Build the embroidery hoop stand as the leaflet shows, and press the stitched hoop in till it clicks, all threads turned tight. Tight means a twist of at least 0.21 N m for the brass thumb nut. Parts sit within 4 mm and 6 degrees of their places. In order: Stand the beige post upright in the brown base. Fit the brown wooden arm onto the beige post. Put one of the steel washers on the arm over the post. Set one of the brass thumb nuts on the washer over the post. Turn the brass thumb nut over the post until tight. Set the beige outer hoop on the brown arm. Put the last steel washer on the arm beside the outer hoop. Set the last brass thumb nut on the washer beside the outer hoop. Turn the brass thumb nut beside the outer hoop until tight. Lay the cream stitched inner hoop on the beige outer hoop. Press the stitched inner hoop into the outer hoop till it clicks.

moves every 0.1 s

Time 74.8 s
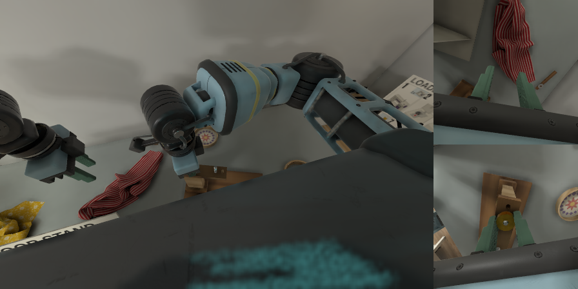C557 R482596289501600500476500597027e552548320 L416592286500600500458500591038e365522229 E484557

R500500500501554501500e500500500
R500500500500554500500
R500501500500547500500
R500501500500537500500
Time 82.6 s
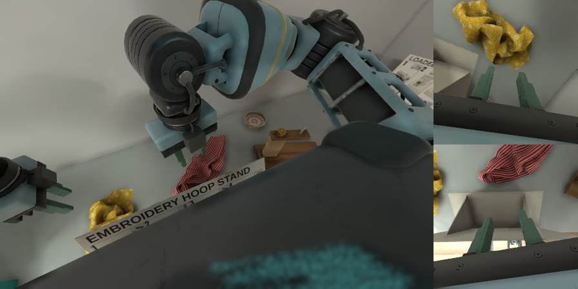C554 R483574289500600500577500564042e546530332 L406594266500600501439500579038e368523200 E472553

E365458
E367459
E384464
E415473
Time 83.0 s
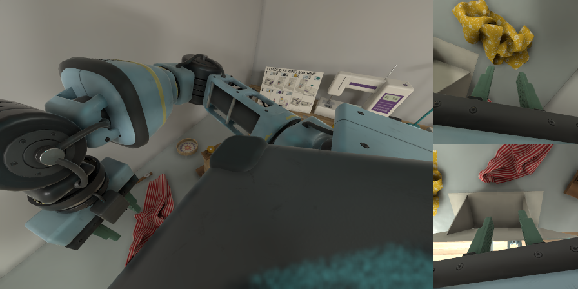C544 R453578268500600500531500595042e484534338 L401597207500600501406500535038e404527131 E439543

hold
hold
hold
hold
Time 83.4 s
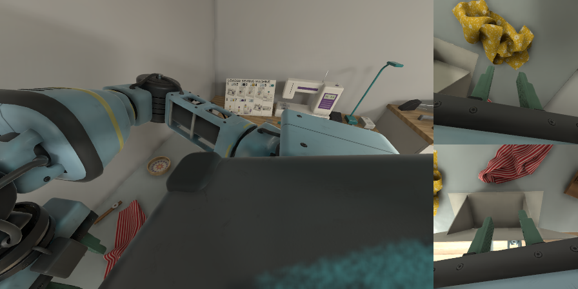C541 R447579259500600500515500599042e466536333 L405599190500600501402500519038e421529116 E430540

hold
hold
hold
R505497517500496500510
R511494534500491500500
